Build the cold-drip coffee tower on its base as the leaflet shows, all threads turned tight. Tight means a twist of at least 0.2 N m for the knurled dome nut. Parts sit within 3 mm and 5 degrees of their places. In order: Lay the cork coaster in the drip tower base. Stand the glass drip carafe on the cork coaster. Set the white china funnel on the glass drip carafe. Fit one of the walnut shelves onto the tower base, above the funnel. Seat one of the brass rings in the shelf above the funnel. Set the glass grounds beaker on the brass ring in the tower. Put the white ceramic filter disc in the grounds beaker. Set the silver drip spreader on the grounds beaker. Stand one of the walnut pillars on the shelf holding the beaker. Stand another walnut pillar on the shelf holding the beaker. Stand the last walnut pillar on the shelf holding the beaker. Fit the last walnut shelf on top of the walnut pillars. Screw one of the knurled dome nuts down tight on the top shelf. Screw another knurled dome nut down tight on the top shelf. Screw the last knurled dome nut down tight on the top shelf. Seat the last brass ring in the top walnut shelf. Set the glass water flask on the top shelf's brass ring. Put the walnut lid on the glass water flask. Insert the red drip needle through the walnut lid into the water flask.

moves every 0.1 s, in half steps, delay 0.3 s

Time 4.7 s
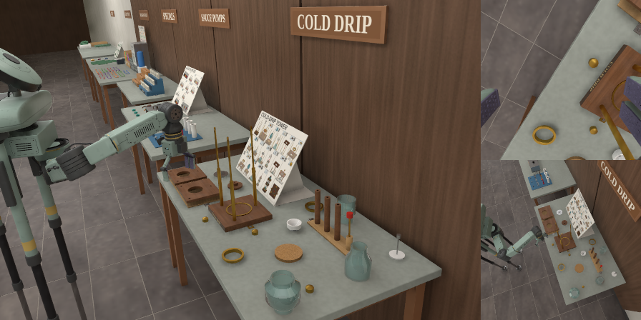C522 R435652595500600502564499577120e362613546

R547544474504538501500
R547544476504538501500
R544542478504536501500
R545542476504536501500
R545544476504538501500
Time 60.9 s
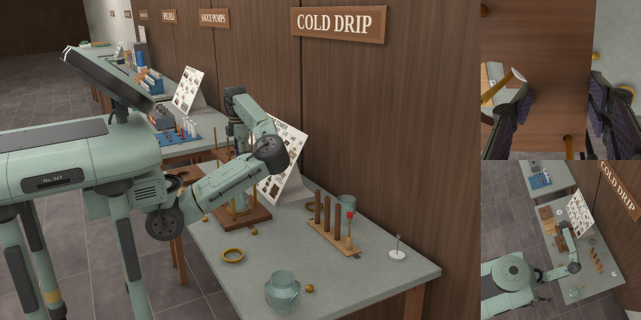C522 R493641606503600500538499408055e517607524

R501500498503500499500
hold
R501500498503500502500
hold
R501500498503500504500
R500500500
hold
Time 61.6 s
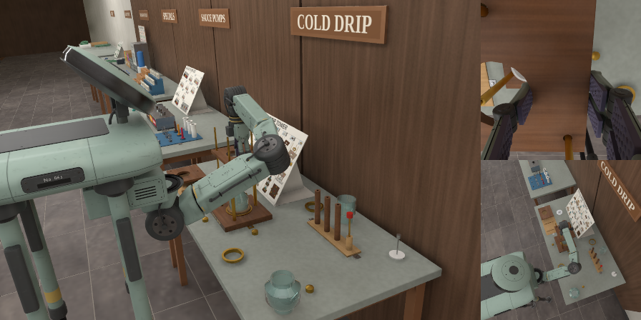C522 R493641606502600501538500408055e517608523

hold
hold
R499500502499500502500
R499506502
R500516500
R501528498
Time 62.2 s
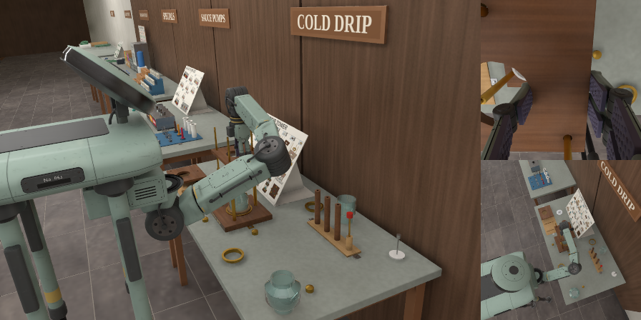C522 R493642606500600501538501408055e518608523

R500538500
R500544500
R500544500502500501500
R500542500
R500538500500500500509
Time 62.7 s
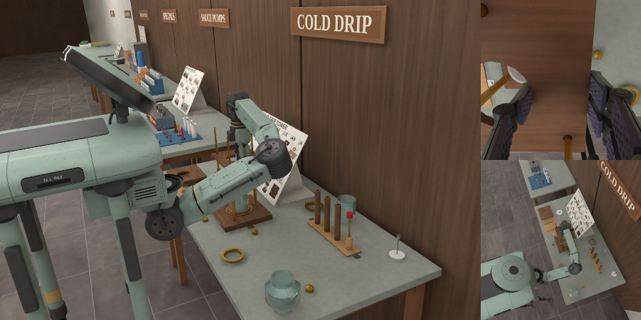C522 R493648606500600500538500408055e519612522

R500524500500500500500
R500512500
R500506500502500501507
R500506500
hold
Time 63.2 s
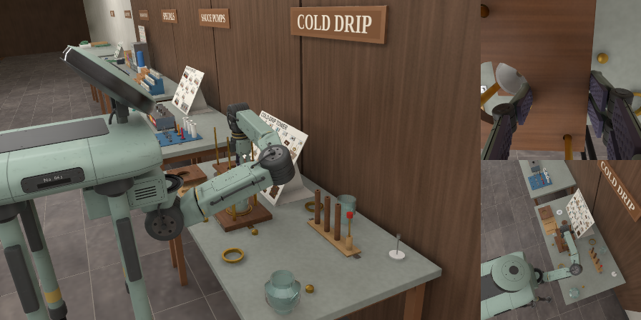C522 R493658606500600500538501408056e521615522

hold
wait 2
R500502500498500499512
hold
R500502500
hold
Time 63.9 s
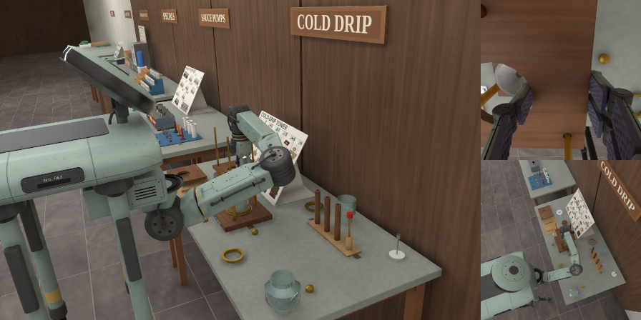C522 R493658606500600501538502408055e521616521

hold
hold
R500488500e501502503
R503466502
R514450503
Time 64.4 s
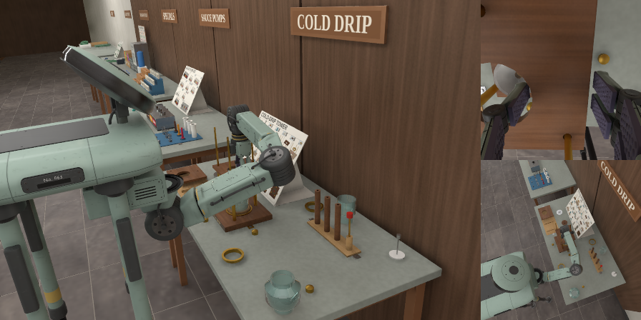C522 R493659606500600501538501408068e521616521

R529448502500498500500
R551458503502496501500
R577476506503494499500
R596496508504494497500
R602514511504492497500
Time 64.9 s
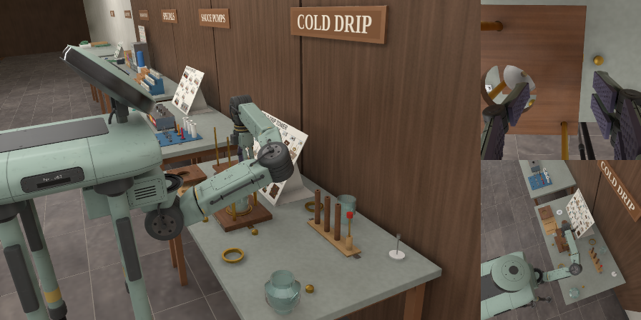C522 R499648607500600501539501408068e520612522

R601530515504492497500
R596542517504492497500
R591554517503490495500
R585564515503490495500
R580572517500490496538
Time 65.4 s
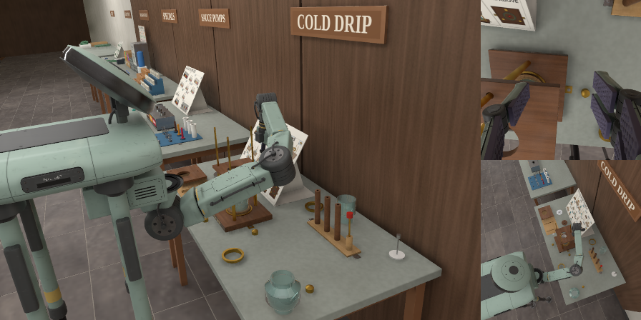C522 R525652610500600504546504411068e521617521

R580576517500490496500
R575576517503490495500
R574578516503492495500
R572582519501492494500
R567582524500492496500
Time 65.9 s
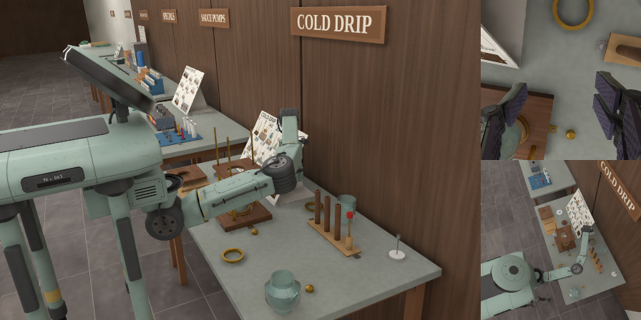C522 R546670614502600505554503416079e523626525

R562582525500492496500
R552576527500494496500
R539564524501494494500
R528548520
R516530513
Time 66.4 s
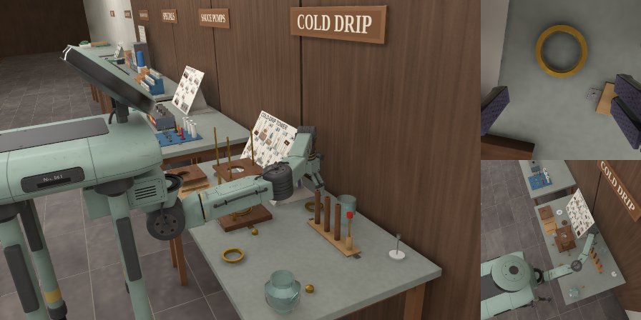C522 R563690619504600505559501420106e521636535

R507514508
hold
hold
hold
R499520502
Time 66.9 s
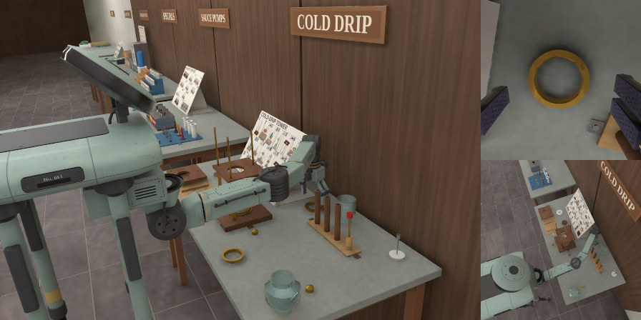C522 R567697622506600505561501421106e519639540

R499538502
R498544503
R499534502498498499500
R499522502
R500508500500500500500
